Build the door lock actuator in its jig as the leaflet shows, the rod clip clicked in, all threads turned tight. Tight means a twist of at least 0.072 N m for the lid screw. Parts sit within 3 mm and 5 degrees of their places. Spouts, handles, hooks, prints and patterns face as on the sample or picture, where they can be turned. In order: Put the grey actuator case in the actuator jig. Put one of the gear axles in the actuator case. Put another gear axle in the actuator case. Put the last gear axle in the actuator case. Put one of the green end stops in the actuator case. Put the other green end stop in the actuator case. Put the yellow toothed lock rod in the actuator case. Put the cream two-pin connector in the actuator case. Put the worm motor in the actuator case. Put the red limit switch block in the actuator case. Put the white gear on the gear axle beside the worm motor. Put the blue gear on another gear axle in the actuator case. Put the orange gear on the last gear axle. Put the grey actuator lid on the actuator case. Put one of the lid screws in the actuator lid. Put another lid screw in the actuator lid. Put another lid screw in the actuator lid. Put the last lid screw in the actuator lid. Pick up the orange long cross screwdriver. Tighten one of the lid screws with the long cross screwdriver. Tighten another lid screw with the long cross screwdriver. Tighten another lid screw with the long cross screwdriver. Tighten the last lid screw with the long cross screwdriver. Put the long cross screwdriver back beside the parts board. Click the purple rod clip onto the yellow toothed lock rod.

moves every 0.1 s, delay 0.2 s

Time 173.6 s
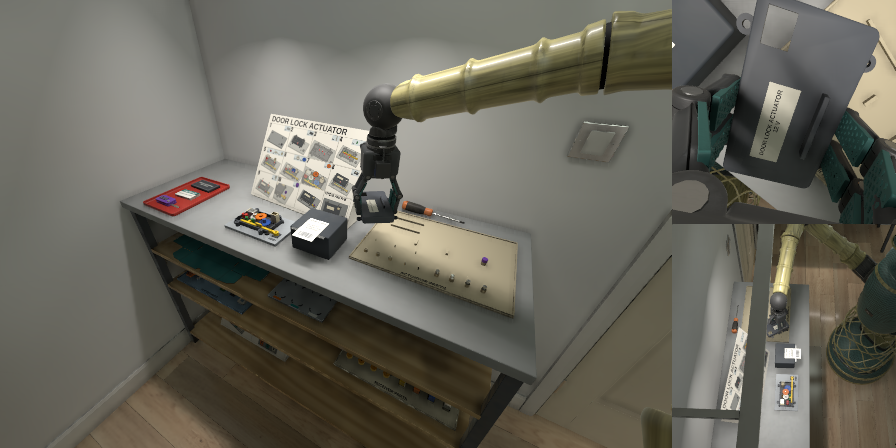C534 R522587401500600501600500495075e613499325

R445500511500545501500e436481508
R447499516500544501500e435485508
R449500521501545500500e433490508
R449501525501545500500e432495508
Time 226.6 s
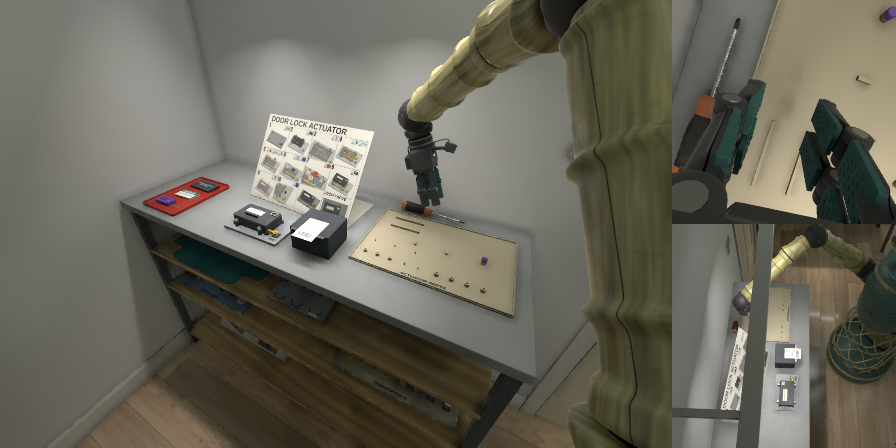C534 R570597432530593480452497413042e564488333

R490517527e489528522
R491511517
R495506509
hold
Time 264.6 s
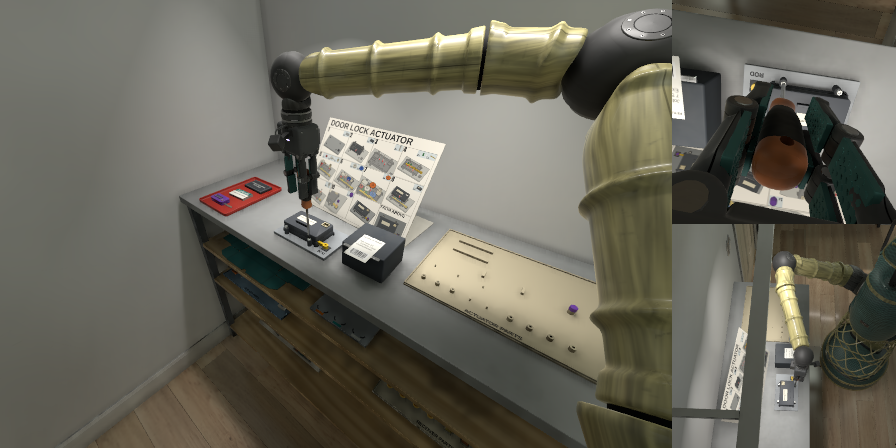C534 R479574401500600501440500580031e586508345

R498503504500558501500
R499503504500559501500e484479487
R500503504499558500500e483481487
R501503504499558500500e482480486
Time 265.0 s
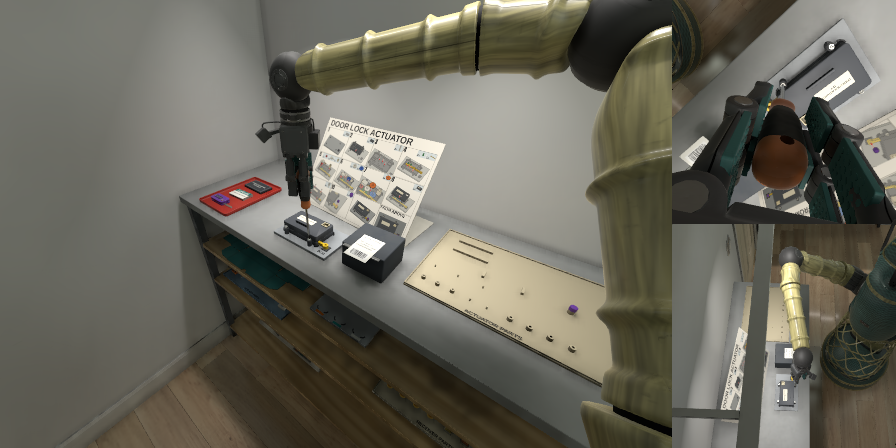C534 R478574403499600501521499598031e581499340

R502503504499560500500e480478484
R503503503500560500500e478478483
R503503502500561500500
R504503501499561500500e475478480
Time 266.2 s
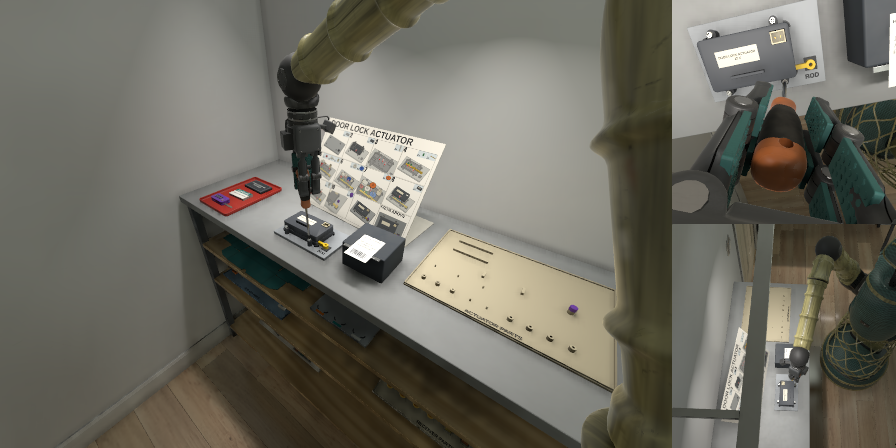C534 R482574404499600500538501407031e549472314

R501502500499502499500
hold
hold
R500500500500498499500
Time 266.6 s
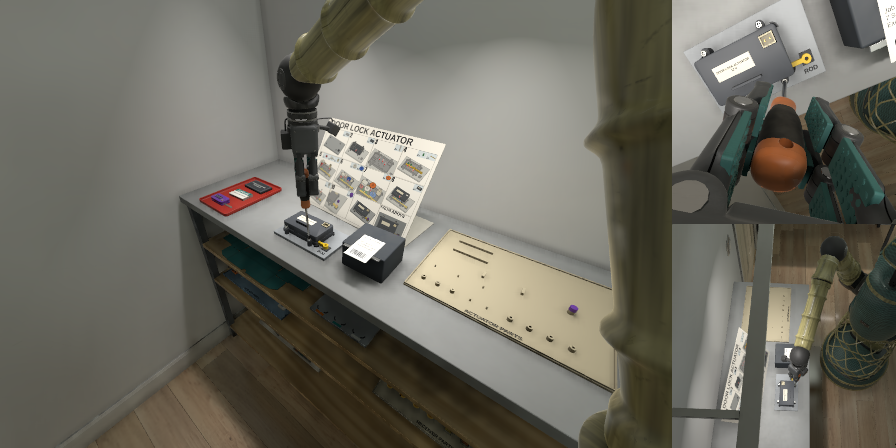C534 R482574403499600500516500401031e544470310

R499498500499495499500
R498495501499488499500e509504506
R498493500499479500500e517505509
R499494500499463500500e526509515
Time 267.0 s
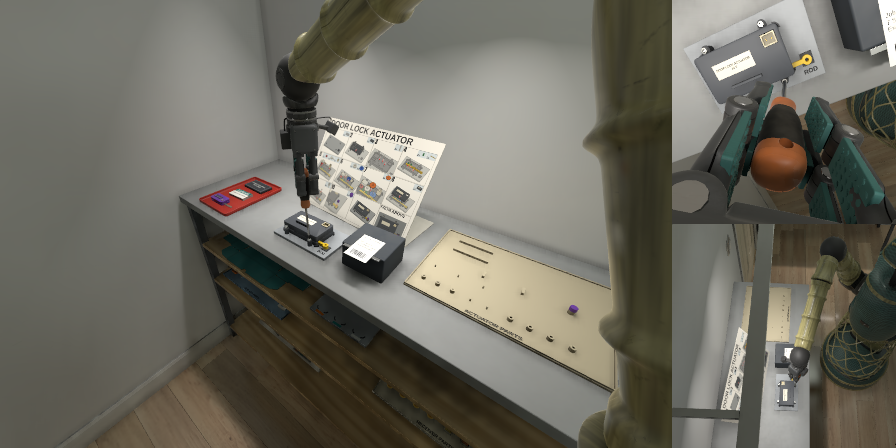C534 R482574403500600500522500402031e544470311

R498497501500448500500e533513521
R497500501500442500500
R497500500499440500500e534520524
R498500498499441500500
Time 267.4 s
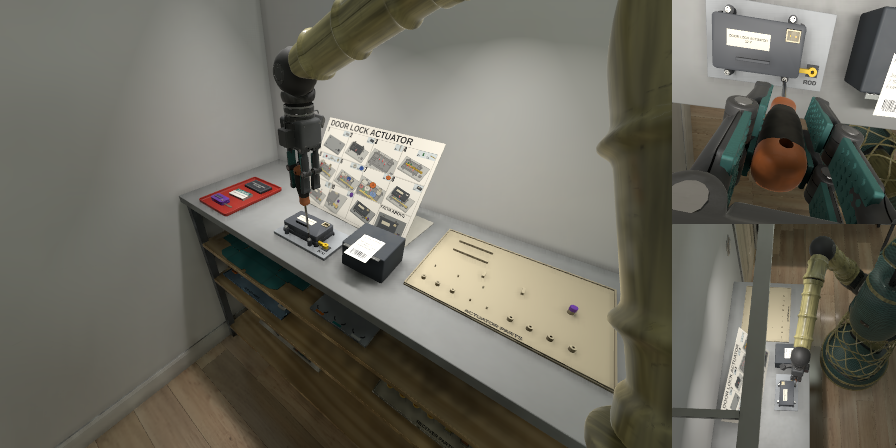C534 R481572404501600500575500433031e554474317

R498500499499440500500e530523523
R498500498499441500500
R498501498499441500500e525524521
R499501497500441500500
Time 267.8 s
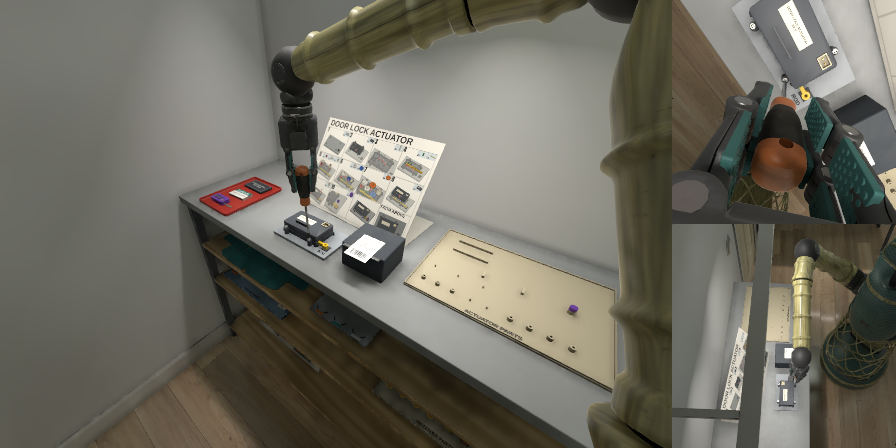C534 R480572403501600500599499516031e568483327

R500500497500442500500e521524518
R500499497499443500500
R500500498499443500500e516524517
R500501499499444500500
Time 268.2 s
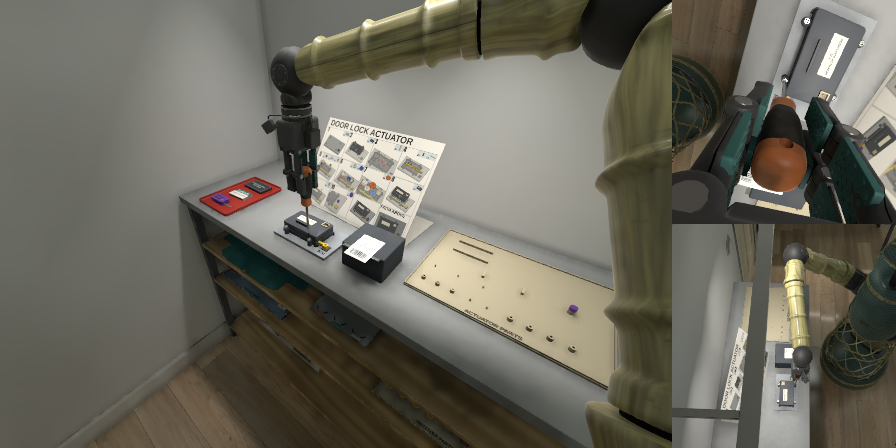C534 R480572402500600501551499586031e578493335

R501501499500445500500e513522514
R502500498500446500500
R502500498500446500500e511521512
R502500499499446499500
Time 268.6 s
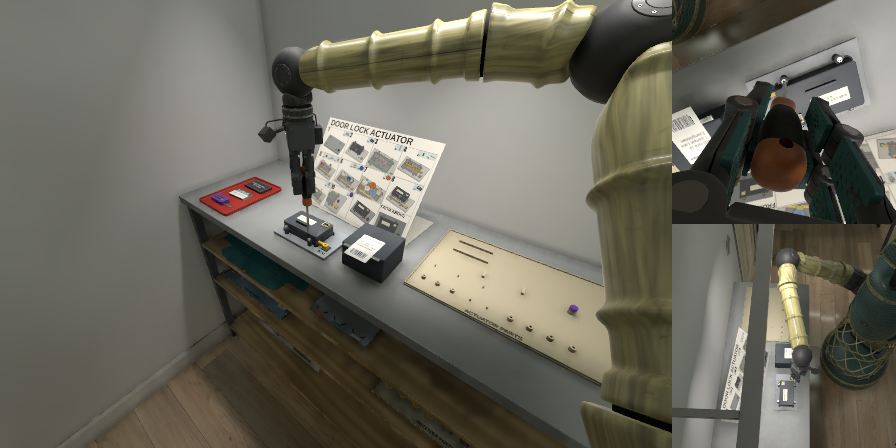C534 R480572402500600500480500598031e584503341

R502500500499445499500e508522512
R501500500500445500500
R501500501500446500500e507520511
R501500501500450500500
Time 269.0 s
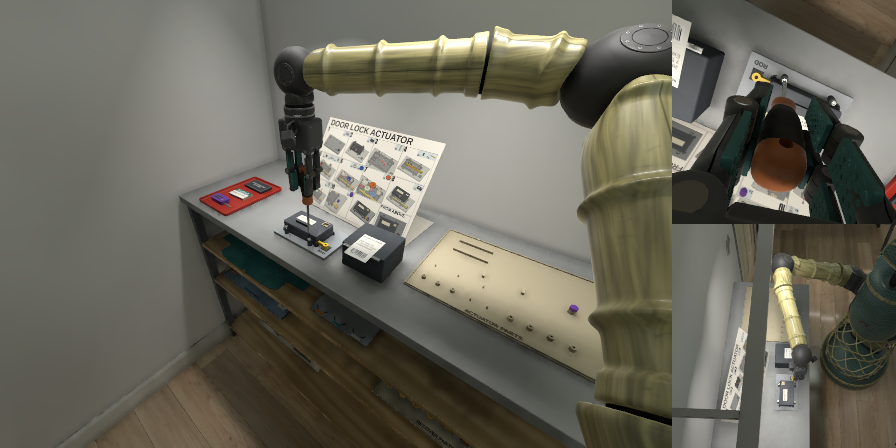C534 R481572401500600500410500543031e588511346

R501504501499463500500
R500507500499480499500
R499506498500507500500e500502501
R498504497501531500500e499494496
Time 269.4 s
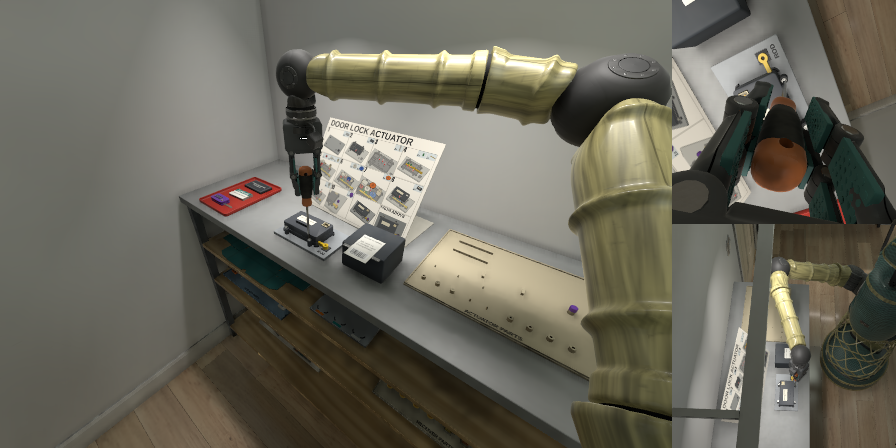C534 R482574402500600499402499481031e591519350

R497503496500546500500e497487493
R496503497499552501500e494483492
R495503498499555501500e492481491
R495503499499555501500e490482491
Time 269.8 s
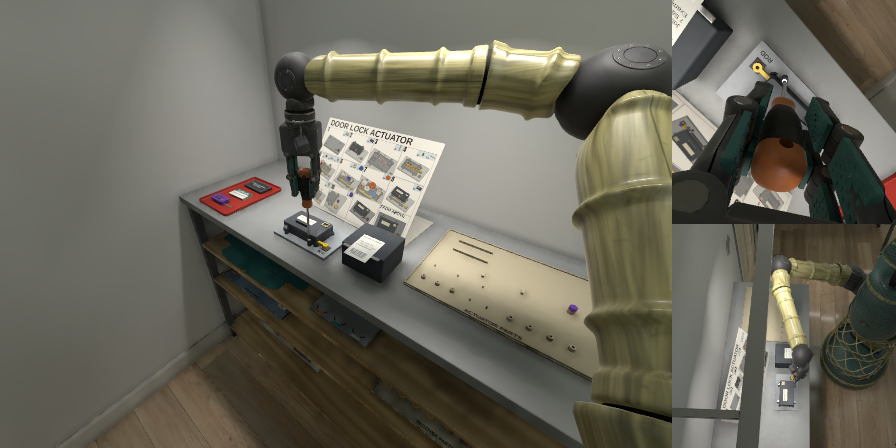C534 R481574401500600501404500529031e590516349

R495503501499555501500e489483491
R496503502499555501500e488482491
R497503502500555501500e489481490
R498503503500557501500
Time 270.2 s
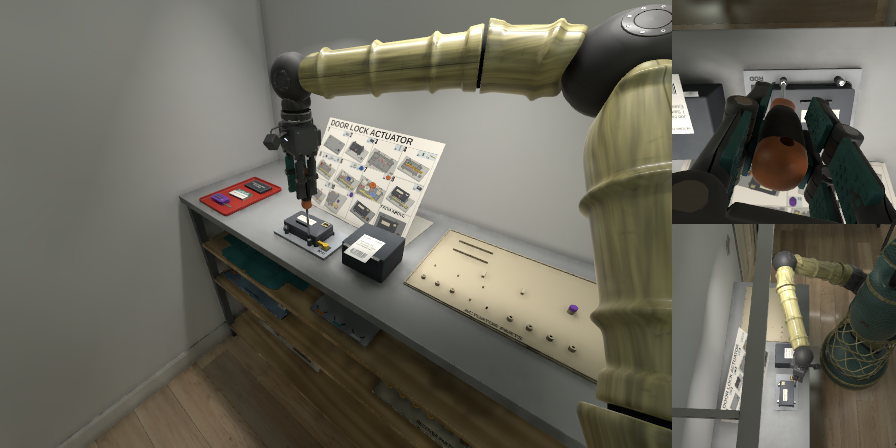C534 R479574401500600500454500589031e586507344

R498503504500558501500e485480488
R499503504499558500500e484481487
R500503503499558500500e482479486
R501503503500560500500
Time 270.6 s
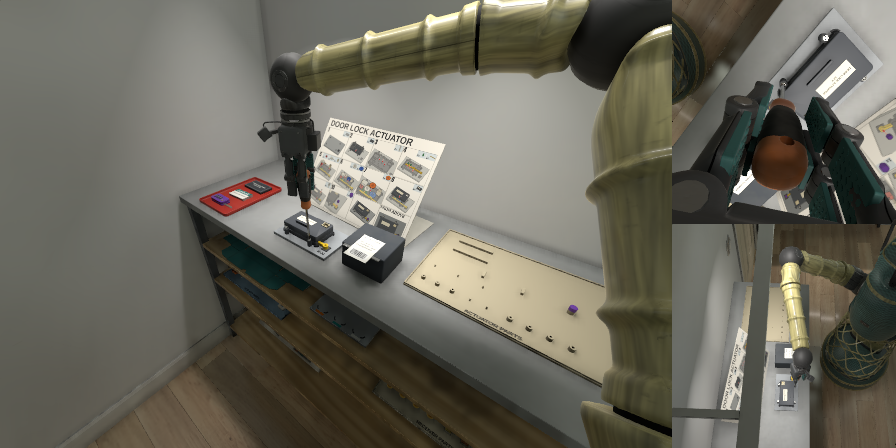C534 R479574403500600501535499594031e580499339

R502503503500560500500e480478483
R503503502499560500500
R503503502499560501500e477479481
R503503500500561500500e475478480
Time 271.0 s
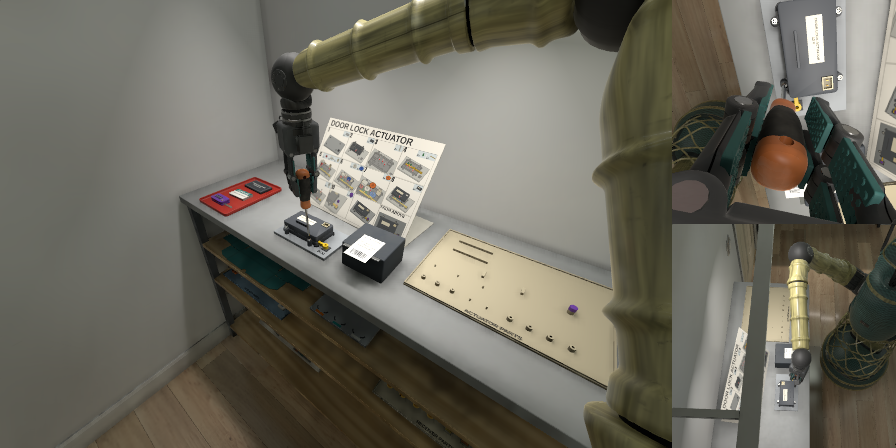C534 R480574404500600501594500533031e572489332

R503503499500561500500
R503503498500561500500e469479477
R502503497499562500500
R501503497499561500500e462483476
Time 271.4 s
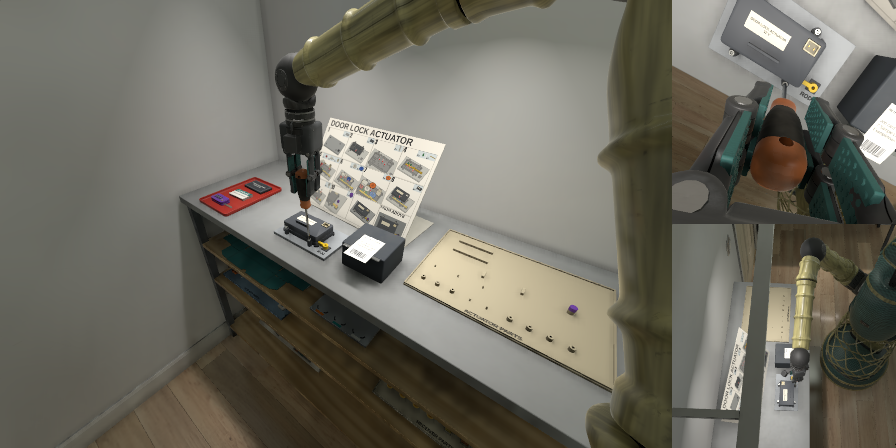C534 R481575405500600501585501448031e562479323

R500503498500555499500
R500502499500534499500e476493488
hold
hold
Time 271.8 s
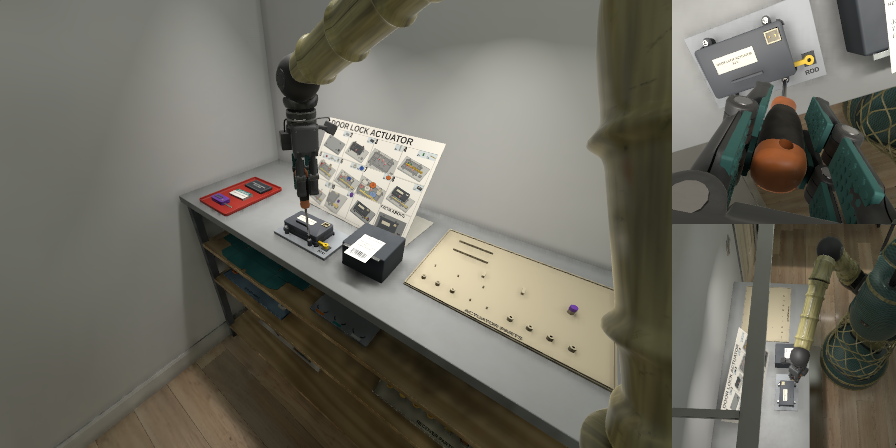C534 R481575404500600500520500402031e548472313

hold
R499500500500499499500
R498498499500496499500
R499495500500488499500
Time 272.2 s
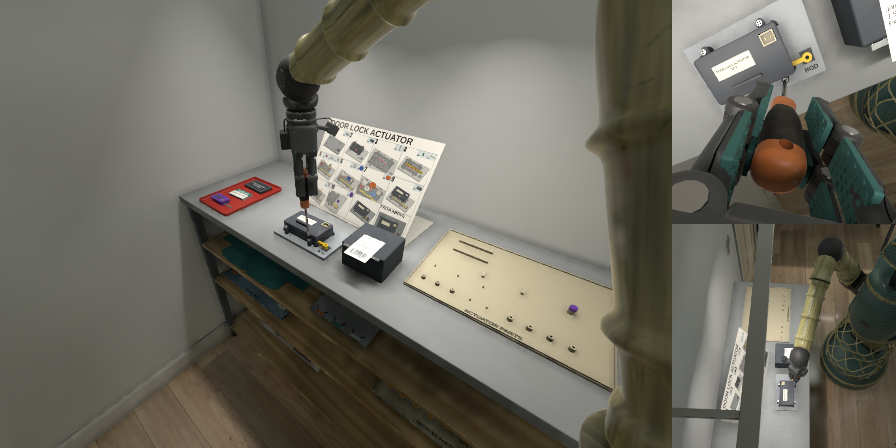C534 R481575404499600500516500401031e546471312

R499492500499478500500
R499494500499462500500e526509515
R499498500500448500500e534514521
R499500499499442500500
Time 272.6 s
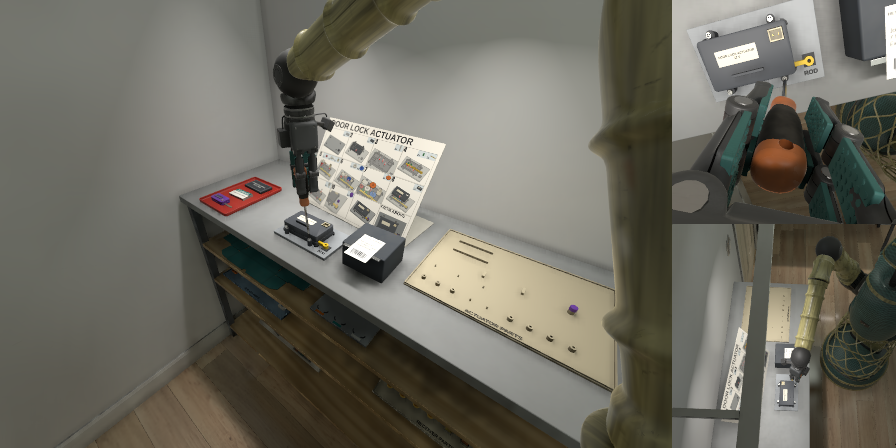C534 R481572404501600500541500409031e549472314

R498500499499440500500e534520524
R498500499499441500500
R499500498499440500500e530523523
R499500498499441501500
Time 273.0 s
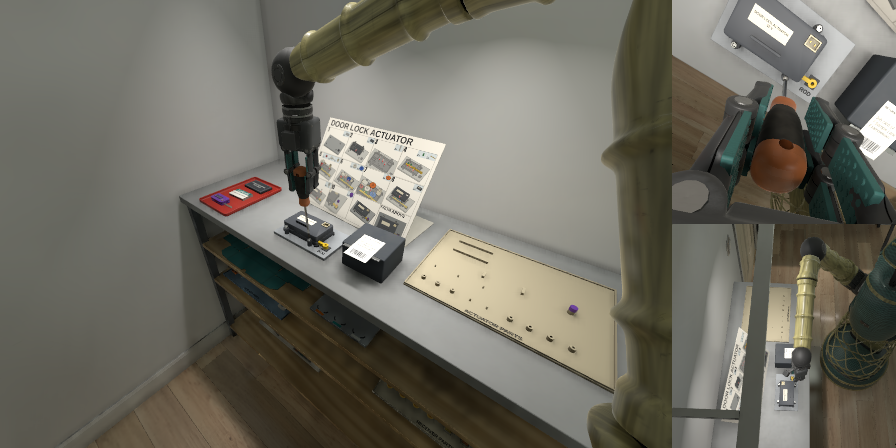C534 R480572403501600500596499473031e563479323

R500500498500441500500e525525520
R500500498500441500500
R500501498499442500500e519524518
R500500498499443500500
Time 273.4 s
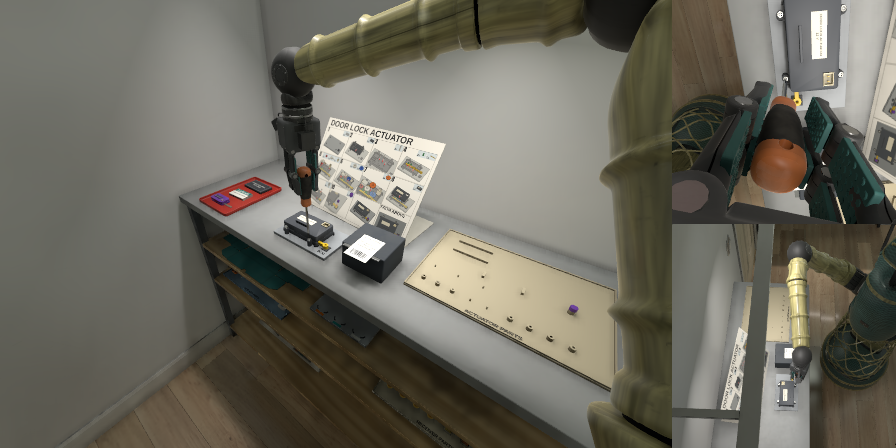C534 R480572402500600501582500557031e575489332

R501500499500444500500e516523516
R501500499500444500500
R501501499499444500500e512523515
R501501499499446499500e511523514
